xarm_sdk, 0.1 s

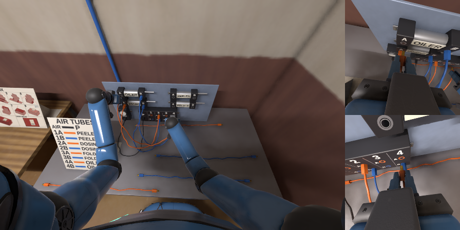R 660 25 876, 64 0 -77, 0 -100 0, 16. L 660 352 1063, 64 0 -77, -1 -100 0, 16. Base. Camera 105 3 1638, 62 3 -78, 4 -100 0
right.set_servo_cartesian([660.1, 24.9, 876.0, -179.9, -39.8, 0.0])
right.set_gripper_position(148)
left.set_servo_cartesian([659.6, 352.3, 1063.1, 180.0, -39.9, -0.3])
left.set_gripper_position(147)
base.move(0.0, 0.0, 0.0)

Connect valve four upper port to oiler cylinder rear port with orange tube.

right.set_servo_cartesian([674.6, 22.0, 876.4, -179.9, -39.8, 0.1])
right.set_gripper_position(4)
left.set_servo_cartesian([674.8, 355.7, 1064.5, 179.6, -40.2, -0.5])
left.set_gripper_position(0)
base.move(0.1, 0.0, 0.0)
